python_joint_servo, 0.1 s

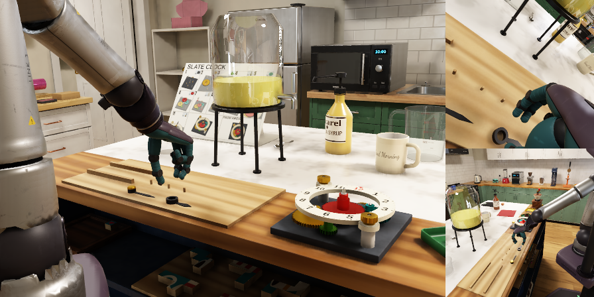R joints -97 6 -37 118 -29 27 50, 298 360 71, 0 -1 -100, 83 56 0, 37, tips 15 21 124, 24 73 125, 6 73 125, -10 40 66, -21 39 60. Torso joints 613. Base. Camera 187 -543 359, 24 94 -25, 97 -26 -3
arm.servo_j([-1.701, 0.098, -0.653, 2.062, -0.510, 0.472, 0.870])
arm.gripper.move(0.037)
arm.move_thumb(0.015, 0.021, 0.124)
arm.move_index(0.024, 0.073, 0.125)
arm.move_middle(0.006, 0.073, 0.125)
arm.move_ring(-0.010, 0.040, 0.066)
arm.move_little(-0.021, 0.039, 0.060)
torso.move(0.613)
base.move(0.000, 0.000, 0.000)

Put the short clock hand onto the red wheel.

arm.servo_j([-1.697, 0.118, -0.654, 2.075, -0.513, 0.442, 0.882])
arm.move_little(-0.021, 0.039, 0.059)
